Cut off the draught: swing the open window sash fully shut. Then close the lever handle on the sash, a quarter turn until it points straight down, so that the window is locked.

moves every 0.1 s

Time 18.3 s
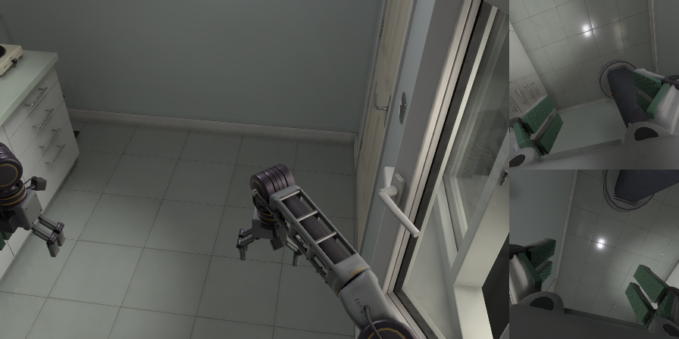C541 R511742447500600500401500514112e557700358 L378717433500600499599500485112e308678363

R500499498 L500499498
R499496499501503500500
R499491500504507500500
R499486501506511500500
R499483501507514501500
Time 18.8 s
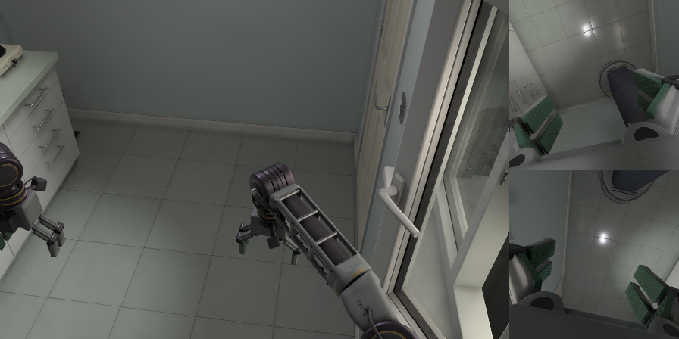C541 R511738448500600506404499527112e558699357 L379717433500600499599500485112e308677363

R499482501508515501500
R499482501508516500500
R499481501508517500500
R500481501508516500500
R501482500509516500500e499491493
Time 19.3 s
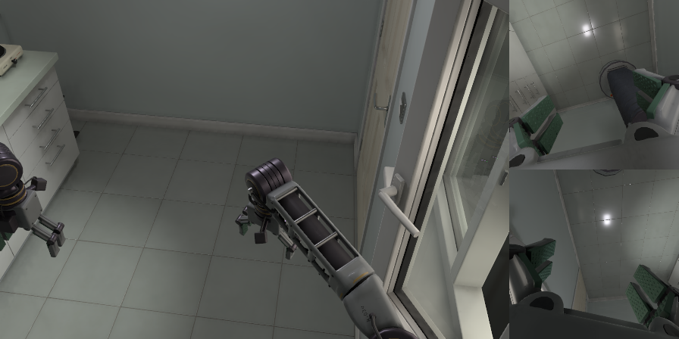C541 R510728449504598521417492555112e558696353 L378717433500600499599500485112e308677363

R502483500509516500500e499491492
R502481500509516501500
R503482499509516500500
R504482499510515500500
R505483499510515500500
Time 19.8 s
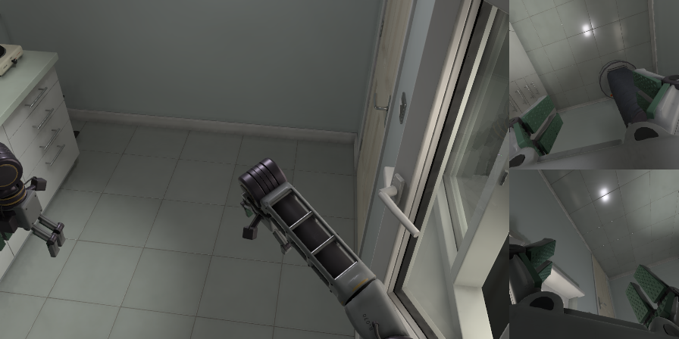C541 R512719449513592536437479575112e559692347 L378717433500600499599500485112e308677363

R505483499510515500500
R506483498510515500500
R507483497510515500500
R508483497510515500500e497492493
R508483497510515499500
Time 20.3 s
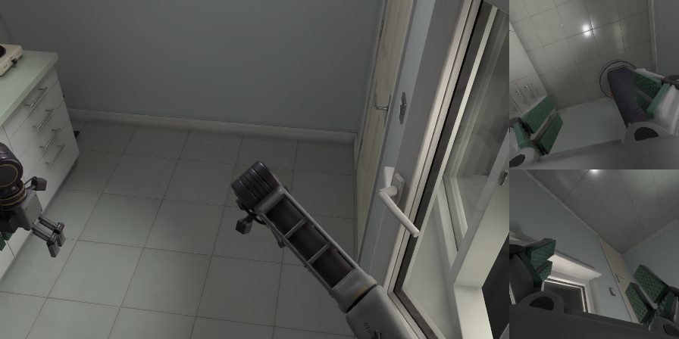C541 R516710449525584548461463585112e559689343 L379717433500600499599500485112e308677363

R509483497511515499500
R510483497511515500500 L499498499
R512484497511515500500
R513484497511515499500
R513484496511515499500
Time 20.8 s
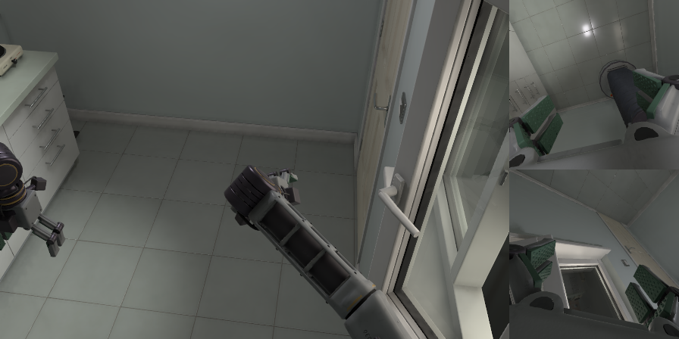C541 R523701448541573555486445582112e558687339 L378717433500600499599500485112e308677363

R514484495511514499500
R515484495512514499500
R516484495512514499500
R517484494511514499500e497495496
R519485494511514499500e500499499
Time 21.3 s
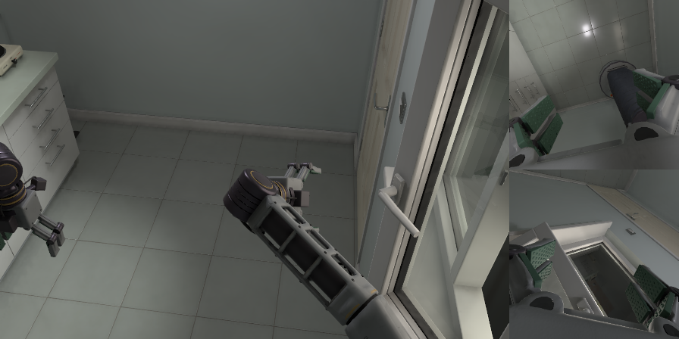C541 R532693446557560557506428569112e558685336 L378717433500600499599500485112e308678363

R519485493512515499500e503506504
R521486492512515499500
R523487491512514499500
R523488489511514498500
R522489488510513498500
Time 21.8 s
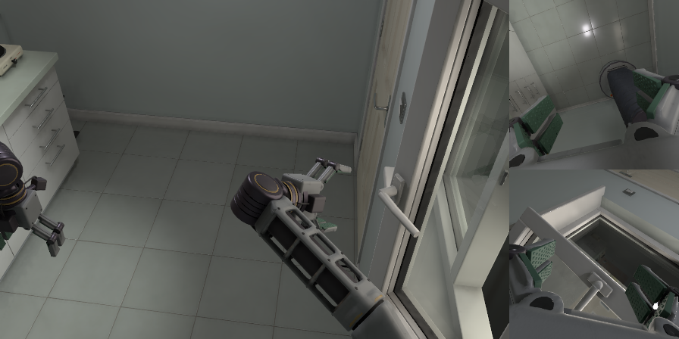C541 R544687441573546550521415548112e560688335 L378717433500600499599500485112e308678363

R519491488508511499500
R516494490506509499500
R510496493504505499500
hold
R500498498
hold
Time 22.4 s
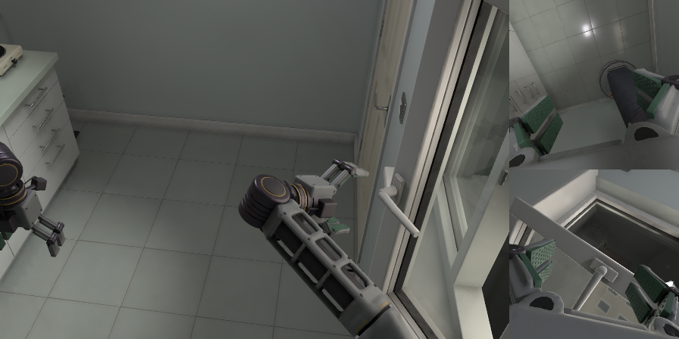C541 R550685438578542546525411538112e562689333 L378717433500600499599500485112e308678363

R499498499500501500500
hold
R501498497501501500492
R508497489502504499500
R515495481504508499476
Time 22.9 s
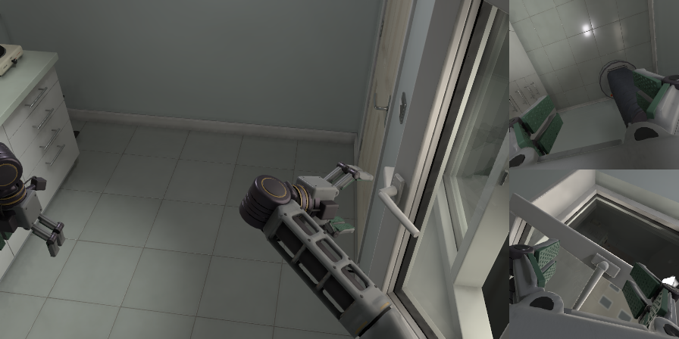C541 R553684435581540543526410535102e562689332 L378717433500600499599500485112e308678363

R521494476506511499500
R524495473507512498473
R527496473507512498500
R528497476507512499474e510515495
R527500481506511499500
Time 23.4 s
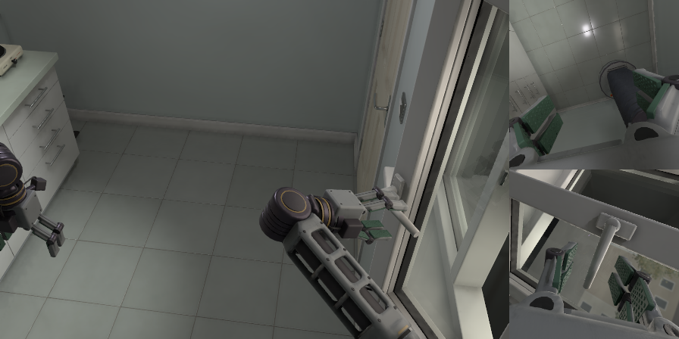C541 R567683422590533529530406516054e568696327 L378717433500600499599500485112e308678363

R524502486504508499475
R519502492502505499500
R513502496501503499500
R506500498
hold
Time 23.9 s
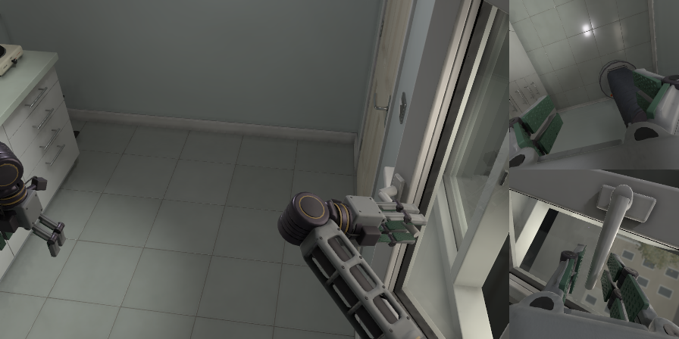C541 R576685420592531524529405511036e570701324 L379717433500600499599500485112e308678363

hold
R498498498500500500464
R499499499
hold
hold
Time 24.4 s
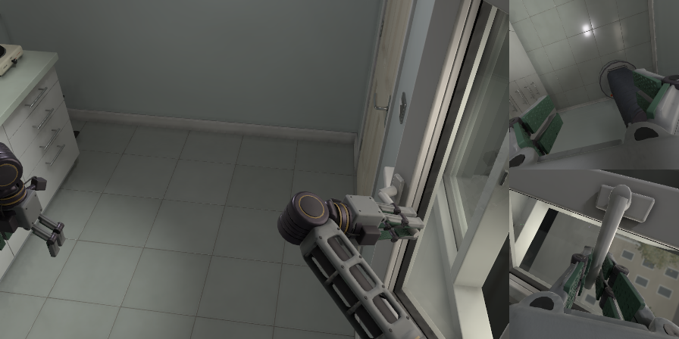C541 R575684420592531524529405512016e570701324 L378717433500600499599500485112e308677363

hold
hold
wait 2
R507499502500504500500
R516499507500508500500
R526499511501511500500
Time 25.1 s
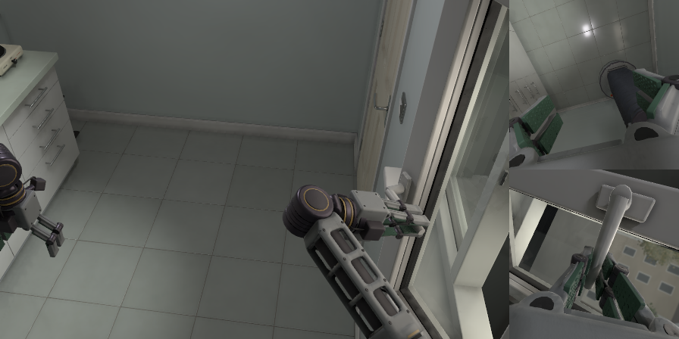C541 R580684422593531517530405510016e570700326 L378717433500600499599500485112e308678363

R532499512501514500500
R538499511501515500500
R542499510501516500500e488489523
R542499507501516500500
R539499504501515500500
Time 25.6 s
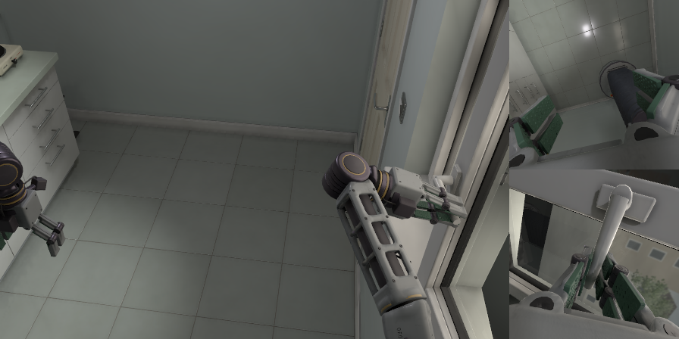C541 R602684429594532488532405501016e564694338 L378717433500600499599500485112e308677363

R532499501501512500500
R525499499501509500500
R518499498501506499500
R513499497501504499500
R510499497501503500500 L499499498
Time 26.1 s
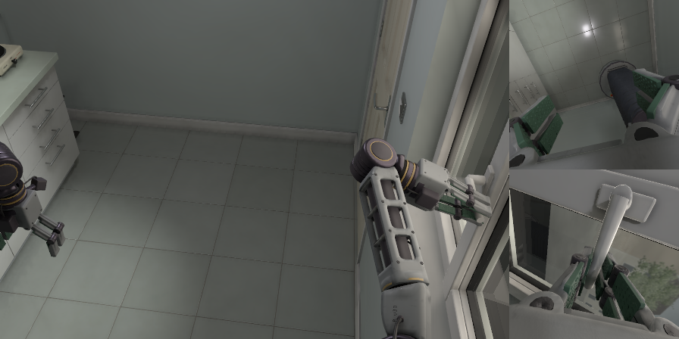C541 R613684429591531473531405496016e560693346 L378717433500600499599500485112e308678363

R509499497501502500500
R508499497
hold
R507499497
L503498498
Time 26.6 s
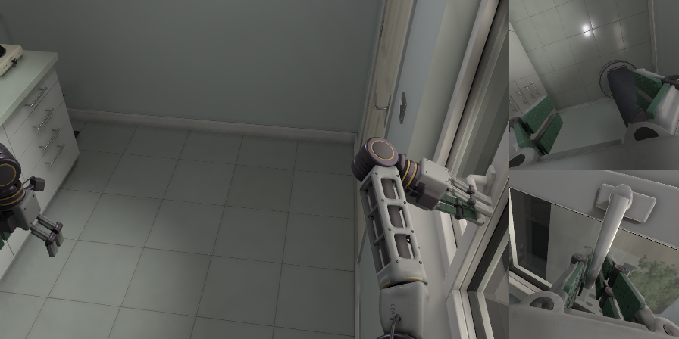C541 R613684429591531473532405496016e559694347 L378717433500600499599500485112e308677363

R507500497502501499500
R507504497507501499500
R507508498513500498500
R507514499519500498500
R506517500523499498500 L503498499
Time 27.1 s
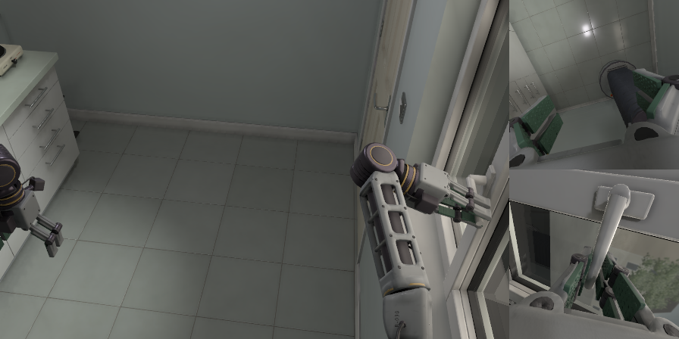C541 R613687429592531477528405483016e562695345 L378717433500600499599500485112e308678363

R506519501524498498500
R506519503524498498500
R505518505523499498500 L502499499
R505518506523499499500
R506517508524499499500
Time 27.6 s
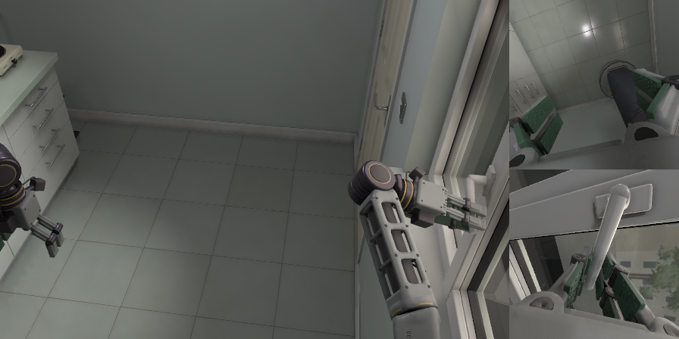C541 R614694432594532490523415452016e567702341 L378717433500600499599500485112e308677363

R506517509523499498500e507511493
R506516510523499498500e506510494
R506516512523498499500
R506515513523498499500
R506514514523499498500
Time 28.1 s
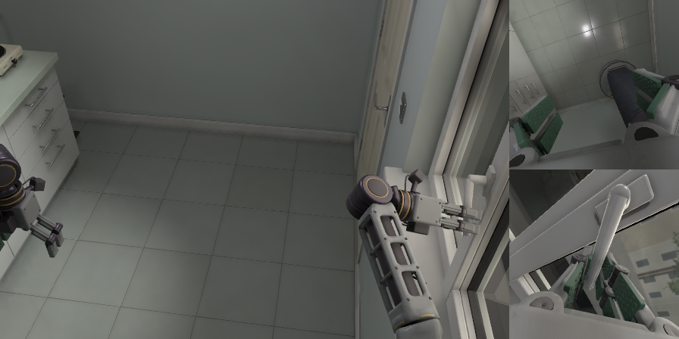C541 R615700436596528501520435426016e569706339 L378717433500600499599500485112e309678364

R507512516523499498500
R507511517523498498500
R507510518523498498500
R507508518522498498500
R507507519522498498500
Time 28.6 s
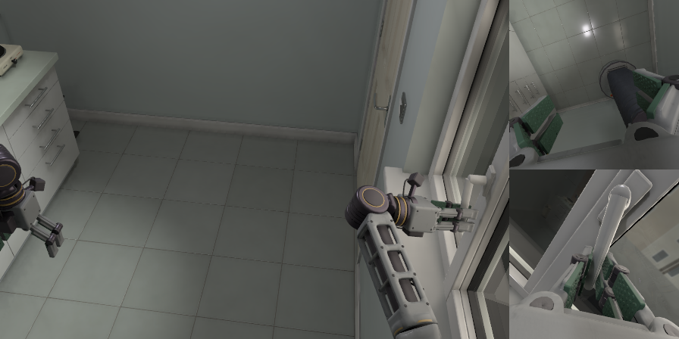C541 R616705443597521510517464408016e571711339 L378717433500600499599500485112e309678364

R507505520522498498500
R507503520522498498500e499502506
R507502520521498498500e498500506
R507500520520498498500
R507499519518498498500
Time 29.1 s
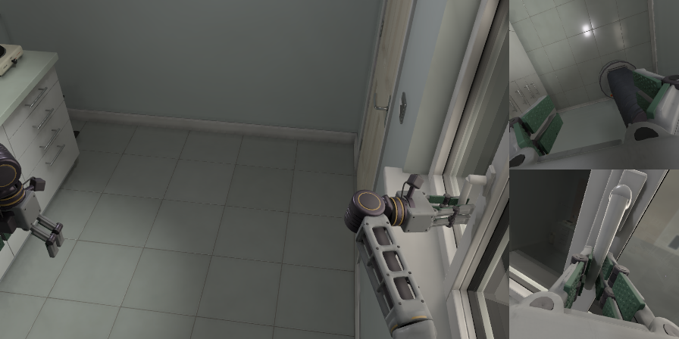C541 R617706450598512515516496401016e570712343 L378717433500600499599500485112e309677364

R506498517516498498500
R506497514512498499500
R506497513511497499500
hold
hold
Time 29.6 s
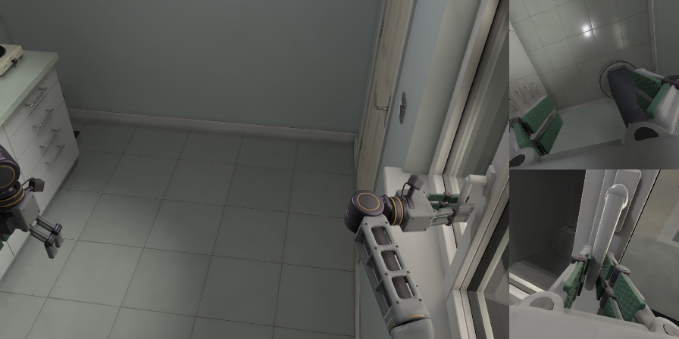C541 R617706451598510515515504401018e570713344 L378717432500600500599500485112e309677364

R504498509504497499538
R502498505502497499540
R500499503501498500540
R496499496499499500540
R491495488499499500540
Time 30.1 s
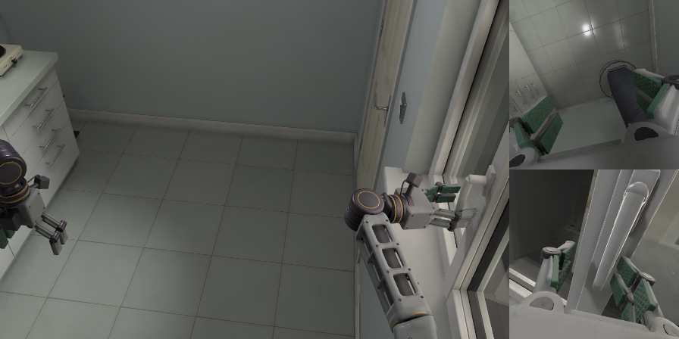C541 R617707454598511518518500402077e571713343 L379718435500600499599500485112e309677364

R486493485500500500540
R478493488500500500526
R471495493
R466496497
R463496499e494490508
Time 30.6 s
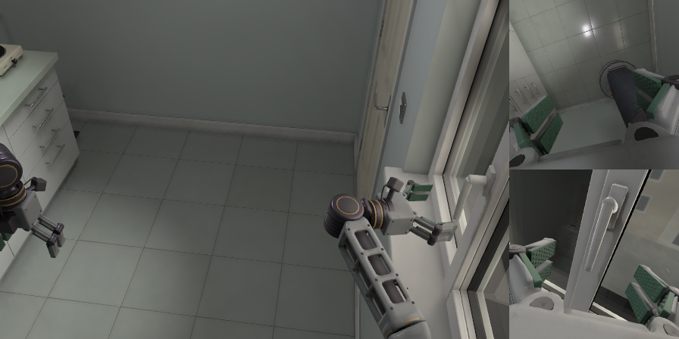C541 R603705448598511518518500402112e571713341 L379717433500600499599500485112e308678363

R466496497
R471494494
R480496494 L498498496
R489496495
R495498497
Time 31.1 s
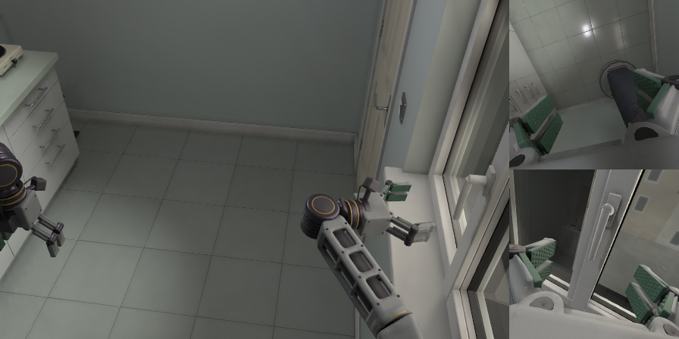C541 R592703446598511518518500402112e570710342 L378717433500600499599500485112e308678363

hold
hold
hold
hold
hold
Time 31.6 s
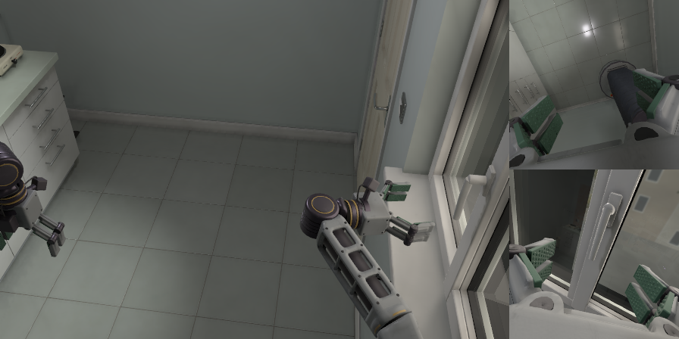C541 R592704447598511518518500402112e570710342 L379717433500600499599500485112e308678363

R498497497
R498496497
R498496498
hold
hold
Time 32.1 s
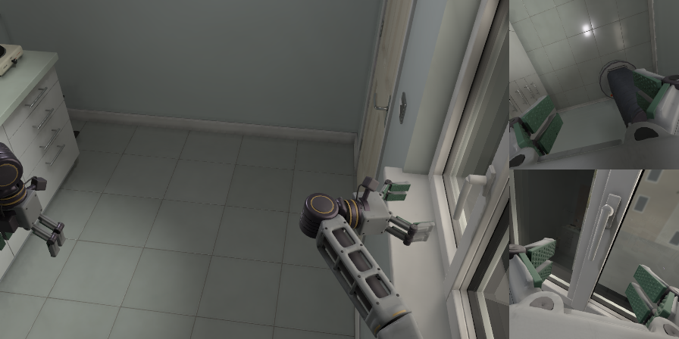C541 R591703447598511518518500402112e570710342 L379717433500600499599500485112e308678363

R499498498
hold
hold
hold
hold
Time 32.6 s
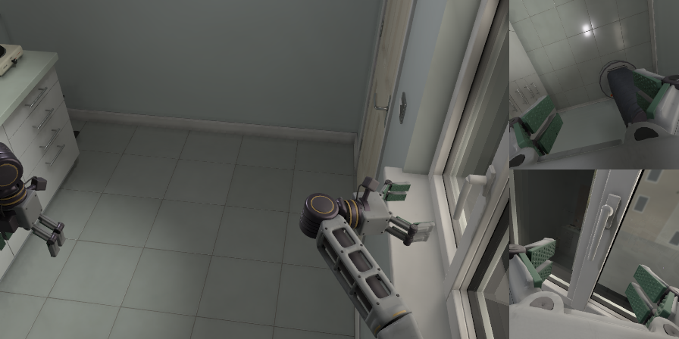C541 R591703446598511518518500402112e570710342 L379717433500600499599500485112e308678363

done
